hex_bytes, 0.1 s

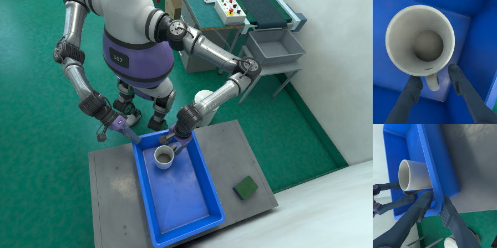R -112 695 282, 70 62 -36, -55 79 29, 9. L 44 716 267, -19 97 -15, -74 -4 67, 44. Camera 1693, 12 88 47, 99 -14 0

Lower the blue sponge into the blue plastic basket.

800800800800800800EC98117C36FE8108498065AF
